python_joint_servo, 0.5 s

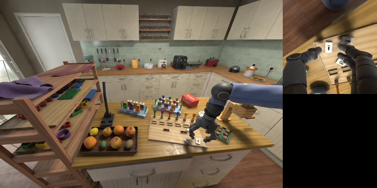R joints 124 73 -128 132 -80 4 90, 519 -446 60, 0 2 -100, 57 82 1, 51, tips 0 -37 177, 15 36 178, -15 36 178. Torso joints 699. Base. Head -5 30. Camera 144 -18 640, 87 -8 -50, -9 -100 -1
arm.servo_j([2.166, 1.279, -2.230, 2.299, -1.390, 0.072, 1.576])
arm.gripper.move(0.051)
arm.move_thumb(0.000, -0.037, 0.177)
arm.move_index(0.015, 0.036, 0.178)
arm.move_middle(-0.015, 0.036, 0.178)
torso.move(0.699)
base.move(0.000, 0.000, 0.000)
head.move(-0.090, 0.516)

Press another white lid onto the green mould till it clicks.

arm.servo_j([2.146, 1.281, -2.234, 2.295, -1.379, 0.053, 1.567])
arm.gripper.move(0.046)
arm.move_thumb(0.000, -0.033, 0.177)
arm.move_index(0.015, 0.031, 0.178)
arm.move_middle(-0.015, 0.032, 0.178)
base.move(0.000, 0.000, -0.001)
head.move(-0.088, 0.515)
